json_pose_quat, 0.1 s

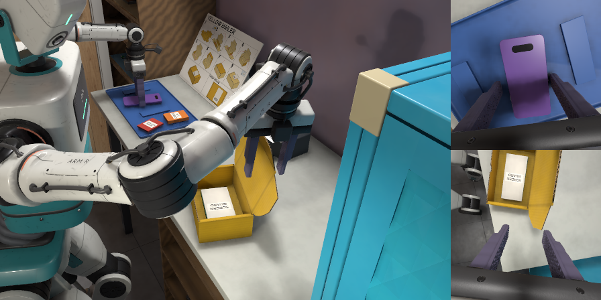R 515 -183 257, -3 21 -98, 100 0 -3, 60. L 260 647 24, 0 0 -100, 11 -99 0, 87. Base. Camera 285 -853 780, 17 81 -56, 98 -19 2
{"right": {"position": [0.515, -0.183, 0.257], "rotation": [0.083, -0.703, -0.703, -0.063], "gripper": 0.060}, "left": {"position": [0.260, 0.647, 0.024], "rotation": [0.001, 0.998, 0.057, -0.001], "gripper": 0.087}, "base": [0.000, 0.000, 0.000]}

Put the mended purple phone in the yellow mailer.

{"right": {"position": [0.515, -0.183, 0.258], "rotation": [0.083, -0.703, -0.703, -0.062]}, "left": {"position": [0.259, 0.647, 0.022], "rotation": [0.001, 0.998, 0.057, 0.000]}}
